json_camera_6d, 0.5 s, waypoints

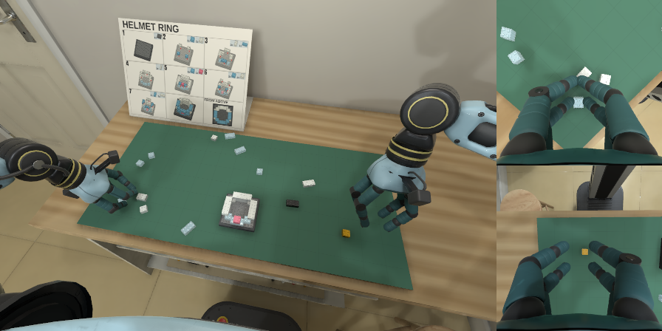R 253 102 452, -7 85 53, -98 -15 11, 27, tips 19 -22 131, 19 21 131, -19 22 131, -19 -22 131. L -313 75 581, 31 39 86, 54 68 -50, 0, tips 19 4 131, 19 -9 131, -19 -15 131, -19 13 131. Base. Head 10 53. Camera 1355, 0 -59 -80
{"right": {"position": [0.253, 0.102, 0.452], "rotation": [-0.170, 0.513, -0.842, -0.983, -0.152, 0.106], "gripper": 0.027, "thumb": [0.019, -0.022, 0.131], "index": [0.019, 0.021, 0.131], "middle": [-0.019, 0.022, 0.131], "ring": [-0.019, -0.022, 0.131]}, "left": {"position": [-0.313, 0.075, 0.581], "rotation": [0.783, -0.622, -0.004, 0.536, 0.679, -0.502], "gripper": 0.000, "thumb": [0.019, 0.004, 0.131], "index": [0.019, -0.009, 0.131], "middle": [-0.019, -0.015, 0.131], "ring": [-0.019, 0.013, 0.131]}, "base": [0.000, 0.000, 0.000], "head": [0.175, 0.932]}

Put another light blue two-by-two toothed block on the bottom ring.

{"right": {"position": [0.253, 0.102, 0.452], "rotation": [-0.169, 0.513, -0.841, -0.983, -0.153, 0.104], "gripper": 0.027, "thumb": [0.019, -0.022, 0.131], "index": [0.019, 0.022, 0.131], "middle": [-0.019, 0.023, 0.131], "ring": [-0.019, -0.022, 0.131]}, "left": {"position": [-0.134, 0.078, 0.513], "rotation": [0.921, -0.299, -0.250, 0.098, 0.799, -0.593], "gripper": 0.000, "thumb": [0.019, 0.001, 0.130], "index": [0.019, -0.004, 0.129], "middle": [-0.019, -0.010, 0.129], "ring": [-0.019, 0.009, 0.129]}, "base": [0.000, 0.000, 0.000], "head": [0.177, 0.932]}
